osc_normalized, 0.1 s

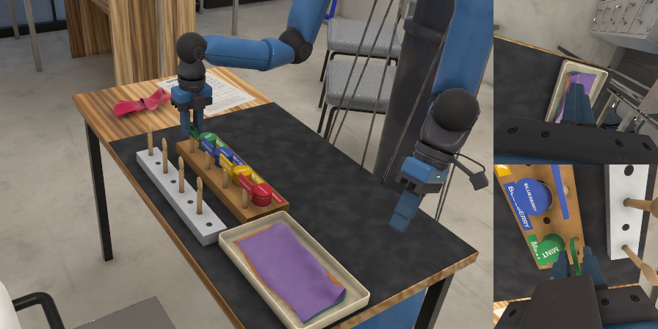R 501 -228 100, 0 0 -100, 100 -4 0, 24. L 412 384 188, 40 6 -91, 90 12 41, 0. Base. Camera 1084 809 790, -50 -67 -56, -82 57 6

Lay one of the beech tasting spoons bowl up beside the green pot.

[0.000, 0.000, 0.031, 0.000, 0.000, 0.000, 0.48, 0.000, 0.000, 0.000, 0.000, 0.000, 0.000, 1.00, 0.000, 0.000, 0.000]
